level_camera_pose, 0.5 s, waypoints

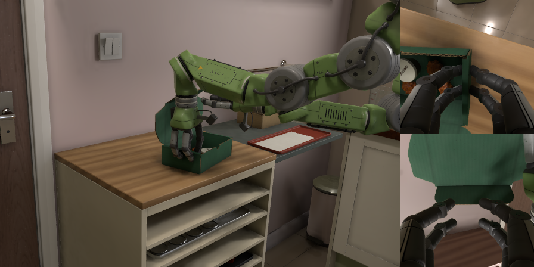R 41 242 1216, -86 -3 50, -50 -1 -87, 37, tips 19 -26 146, 18 26 146, -18 26 146, -18 -26 147. L -17 404 1114, 5 99 9, -50 11 -86, 3, tips 19 8 145, 18 -10 146, -18 -10 146, -18 9 146. Base. Camera 1327, 1 29 96, 100 -5 0
R510560554414497550450499413037t500500500i500500500m500500500r500500500 L496601528505599509450511414003t500500500i500500500m500500500r500500500 B500500500

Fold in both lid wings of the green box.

R513560552413504550450500413038r500500499 L495601529505599509450511414000t500472483i500540470m500540471r500460470
